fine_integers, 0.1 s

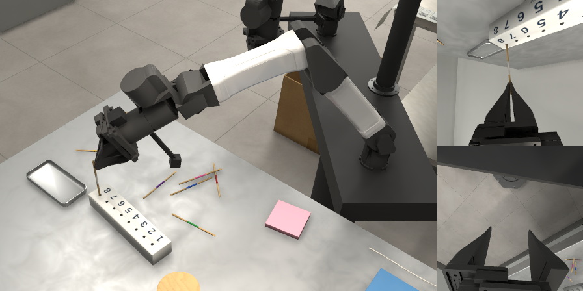R 270 27 106, 4 0 -100, -5 100 0, 75. L 682 434 130, 85 17 -49, -21 98 -5, 3. Camera 499 1192 885, -5 -73 -68, -100 4 4
26998,2688,10643,-761,31017,-11,7500,68177,43360,12980,-2534,20703,842,285

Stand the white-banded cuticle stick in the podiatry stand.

27001,2688,10642,-758,31017,-11,7500,68086,43270,12052,-2392,20720,922,0
